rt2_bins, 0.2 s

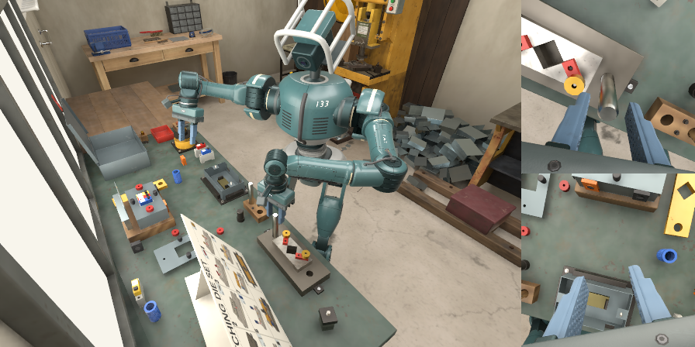R 345 -374 257, 31 -2 -95, -9 -100 -1, 44. L 454 30 126, 0 0 -100, -29 -96 0, 38. Base. Camera 1040 282 788, -71 -36 -61, -44 90 -3

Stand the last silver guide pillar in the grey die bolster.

0 115 106 128 129 127 108 154 123 123 150 128 128 128 166 128 128 128
